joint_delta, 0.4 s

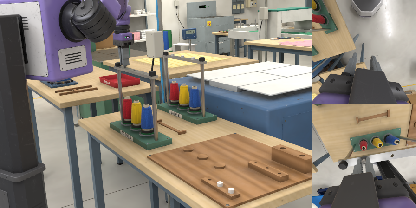R joints 135 -12 34 84 -2 -64 87, 496 24 286, 0 -1 -100, -42 -91 1, 14. L joints 117 89 79 132 -34 -127 -56, 360 330 361, 0 0 -100, -58 81 0, 41. Torso joints 839. Base. Camera -784 -1088 534, 77 58 -25, 59 -81 -6

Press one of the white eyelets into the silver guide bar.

R501500501498502496500486 B500500500
